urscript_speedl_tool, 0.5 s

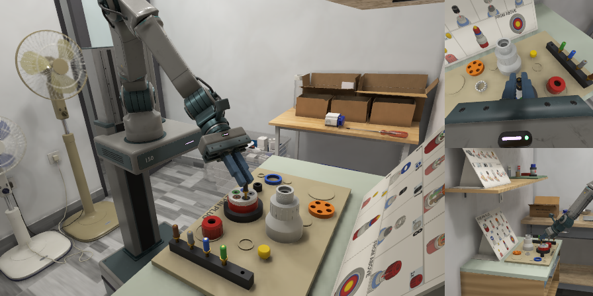R 32 287 520, 42 60 -68, -85 0 -53, 9. Camera 394, -2 38 93, 100 6 0

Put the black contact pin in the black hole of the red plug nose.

speedl(in_tool([-0.022, -0.001, 0.017, 0.00, 0.00, 0.00]), a=5)
rq_move(240)
